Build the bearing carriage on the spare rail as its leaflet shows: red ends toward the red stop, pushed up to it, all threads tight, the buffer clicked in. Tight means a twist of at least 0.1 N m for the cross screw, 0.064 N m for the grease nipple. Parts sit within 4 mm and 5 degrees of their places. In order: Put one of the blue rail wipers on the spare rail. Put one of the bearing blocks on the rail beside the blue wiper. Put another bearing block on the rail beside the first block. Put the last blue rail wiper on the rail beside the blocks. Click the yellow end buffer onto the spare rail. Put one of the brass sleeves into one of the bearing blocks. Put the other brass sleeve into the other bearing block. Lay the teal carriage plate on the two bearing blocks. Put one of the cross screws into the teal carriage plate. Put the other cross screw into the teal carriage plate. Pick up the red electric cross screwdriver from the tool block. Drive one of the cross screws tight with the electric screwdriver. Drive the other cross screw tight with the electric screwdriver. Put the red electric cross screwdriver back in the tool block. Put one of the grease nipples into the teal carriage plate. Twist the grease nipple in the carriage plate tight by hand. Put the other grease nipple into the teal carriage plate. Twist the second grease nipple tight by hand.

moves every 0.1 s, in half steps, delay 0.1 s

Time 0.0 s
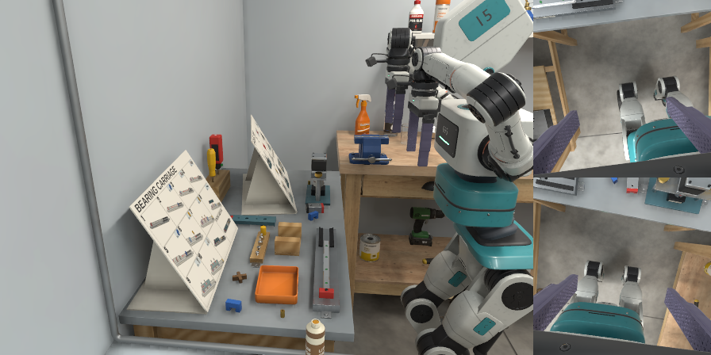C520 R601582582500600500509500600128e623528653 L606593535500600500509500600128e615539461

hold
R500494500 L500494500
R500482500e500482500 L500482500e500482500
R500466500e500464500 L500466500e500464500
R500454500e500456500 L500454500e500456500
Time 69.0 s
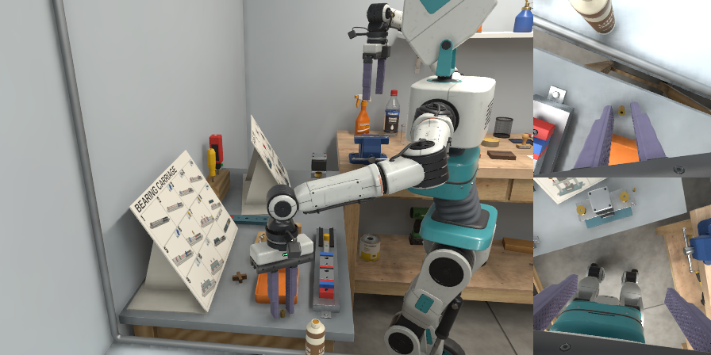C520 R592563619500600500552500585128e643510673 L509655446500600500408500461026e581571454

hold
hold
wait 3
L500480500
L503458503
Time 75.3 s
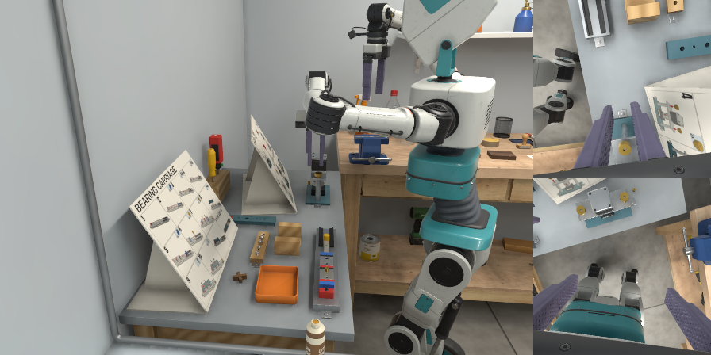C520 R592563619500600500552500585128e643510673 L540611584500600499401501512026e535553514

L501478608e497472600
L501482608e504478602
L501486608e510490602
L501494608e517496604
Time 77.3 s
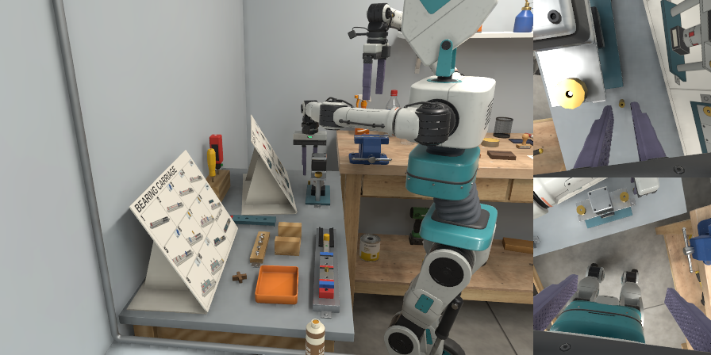C520 R592563619500600500552500585128e643510673 L542647652500600500401500512026e553571579

L499516499
L500532497
L500538497
L500534500
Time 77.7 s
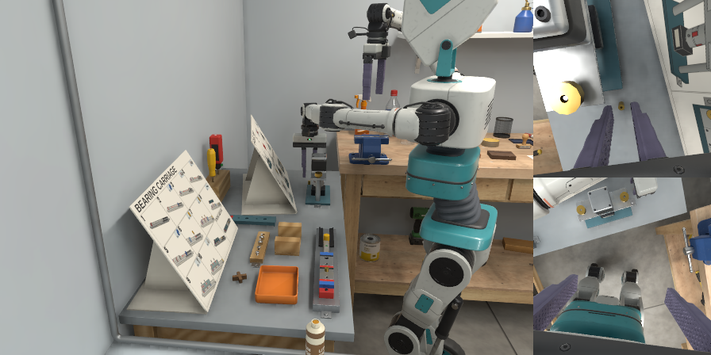C520 R592563619500600500552500585128e643510673 L542651652500600500401500512026e553573579

L500520500
hold
hold
L500500500500500500474
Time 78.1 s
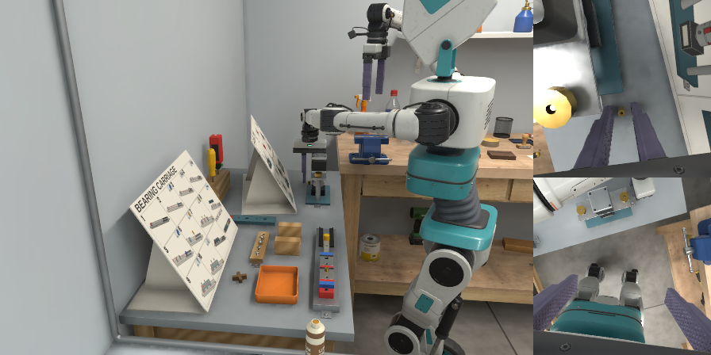C520 R592563619500600500552500585128e643510673 L542655652500600500401500512026e553575579

hold
hold
hold
hold
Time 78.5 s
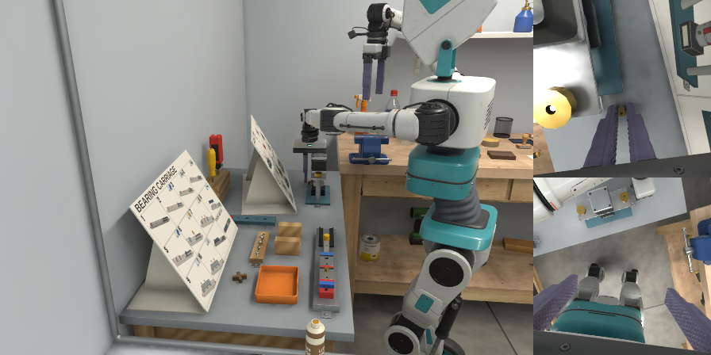C520 R592563619500600500552500585128e643510673 L542655652500600500401500512008e553575579

hold
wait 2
L500478500
L500450500
L500424492500496500500
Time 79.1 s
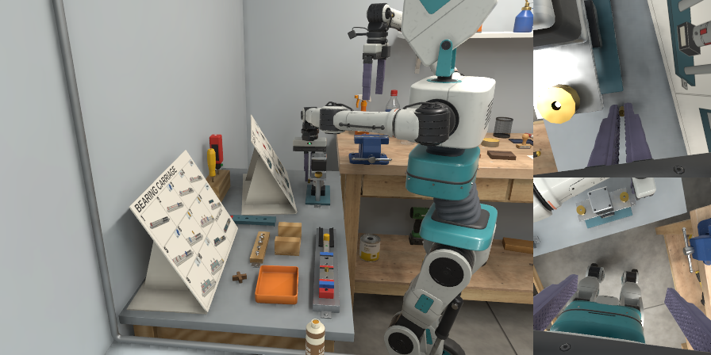C520 R592563619500600500552500585128e643510673 L542649652500600500401500512008e552572578

L500406483500494500500
L499396476500494500500
L499394473499494499500
L499398465499490499500
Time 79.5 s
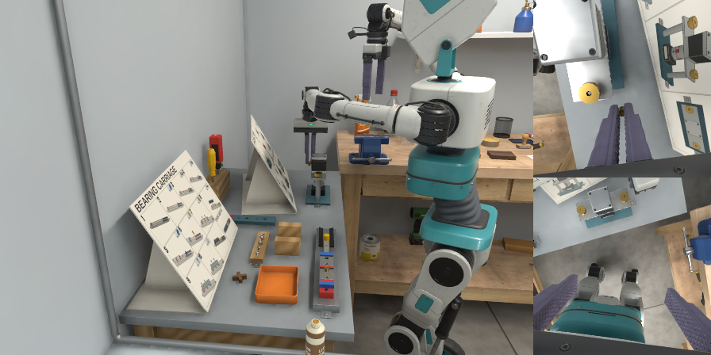C520 R592563619500600500552500585128e643510673 L542627647500600500400499508008e547560572

L501404455499486499500
L501414441499484499500
L500428428499480499500
L497458411499476499500
